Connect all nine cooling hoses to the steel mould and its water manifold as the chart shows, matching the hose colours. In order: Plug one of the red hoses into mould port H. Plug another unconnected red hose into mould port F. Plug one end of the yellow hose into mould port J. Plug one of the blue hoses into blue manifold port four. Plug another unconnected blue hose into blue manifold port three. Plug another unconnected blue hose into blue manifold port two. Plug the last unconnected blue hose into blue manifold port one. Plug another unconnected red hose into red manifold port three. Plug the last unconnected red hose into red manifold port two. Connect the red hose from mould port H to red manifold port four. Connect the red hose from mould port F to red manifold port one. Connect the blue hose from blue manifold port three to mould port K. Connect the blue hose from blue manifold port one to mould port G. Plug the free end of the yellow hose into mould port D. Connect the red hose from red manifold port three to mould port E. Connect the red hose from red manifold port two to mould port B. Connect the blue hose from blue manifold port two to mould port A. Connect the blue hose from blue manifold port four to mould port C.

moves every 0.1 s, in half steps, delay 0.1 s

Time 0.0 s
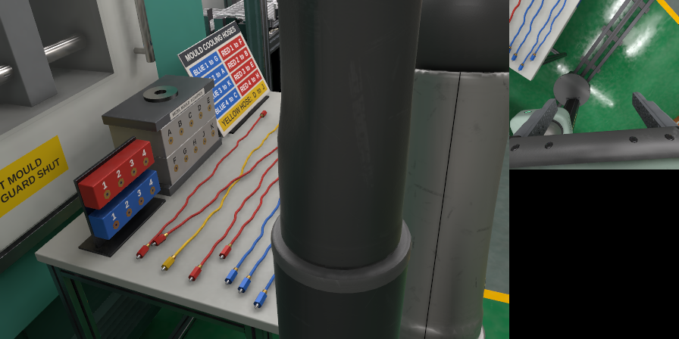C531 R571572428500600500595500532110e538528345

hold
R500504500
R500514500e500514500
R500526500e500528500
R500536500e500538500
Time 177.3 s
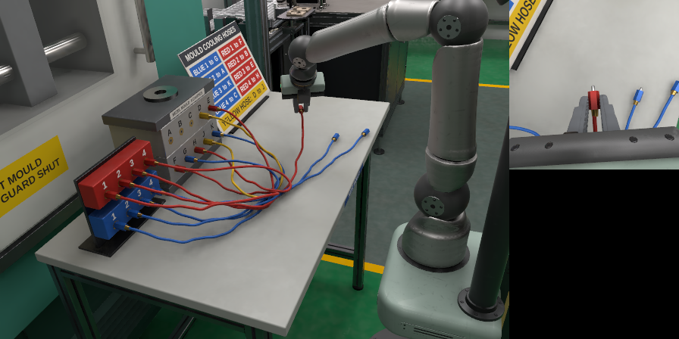C531 R522640555499587550600500502016e589562469

R426472447500462500500
R425476445500464500500
R424478448500464500500
R424480448500462500500
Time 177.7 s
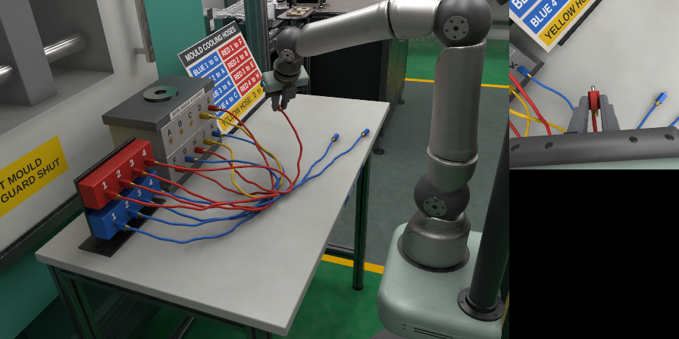C531 R506632543485587548595499531016e589562468

R425478445499462503500
R425480445499462503500
R425486445500464500500
R422490444500464500500
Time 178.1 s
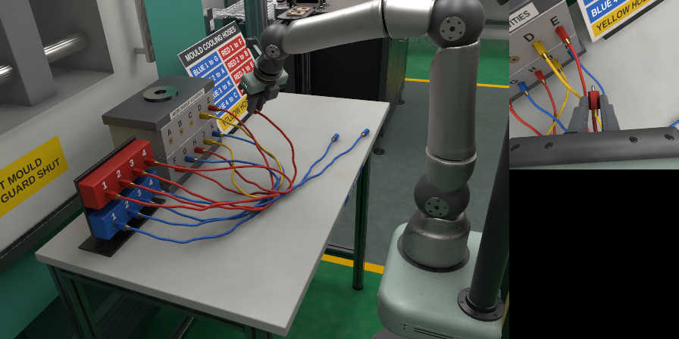C531 R487626530470586540580500560016e586562469

R424494443500462500500
R424500443498462501500
R423506446498464501500
R425516461500466500500
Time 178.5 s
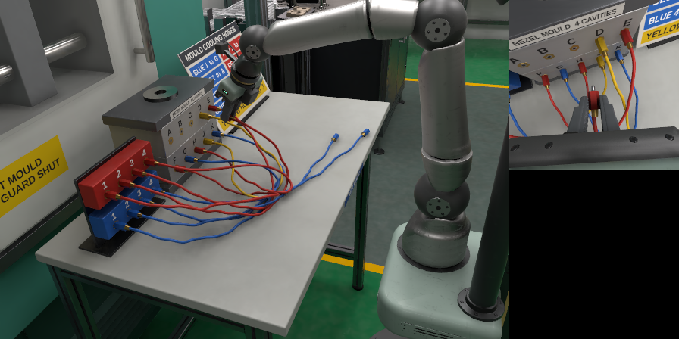C531 R470625518460587530560500580016e578563471

R431526478501470502500
R445530495499482503500
R464526508498494501500
R481516510
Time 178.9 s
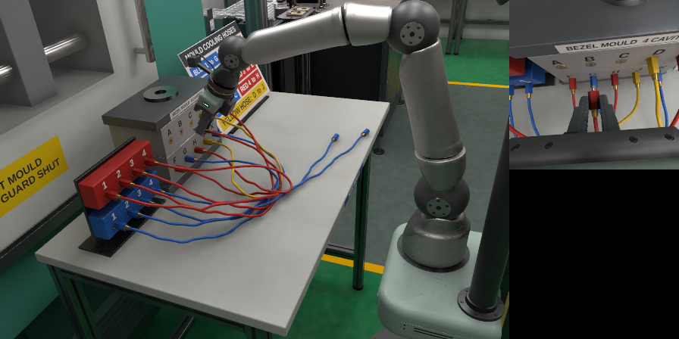C531 R456629512455587521542500591016e568565476

hold
hold
R491498505
R481498508
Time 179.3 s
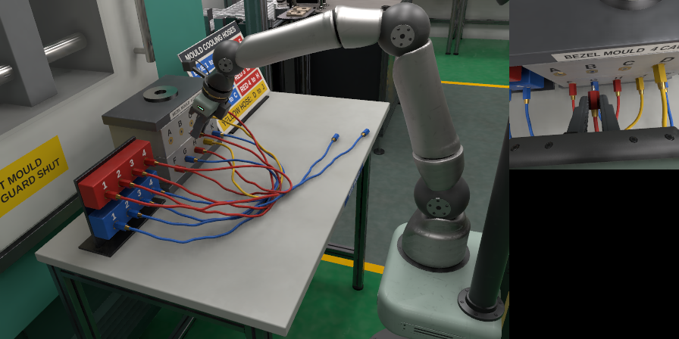C531 R453632513454587520541500591016e565566477

R480500509
R483498507
R483500507
R486500508
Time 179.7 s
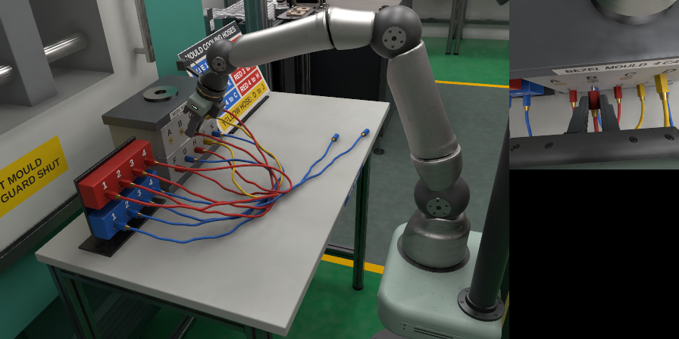C531 R449632515455587520541500591016e561568479

R486500508
R483498507
R481498508
R480500509
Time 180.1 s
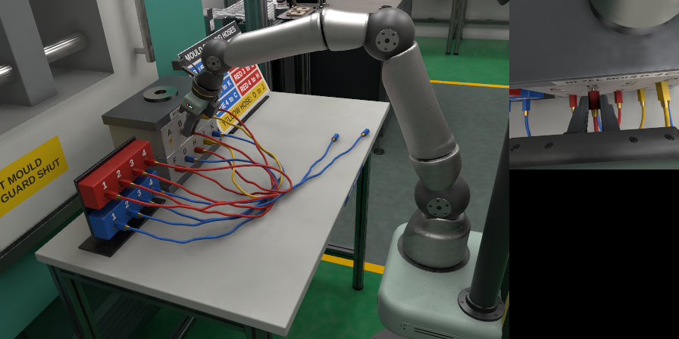C531 R446632516456587520542500591016e559569480

R483500507
R485498506
R487498505
R490498503
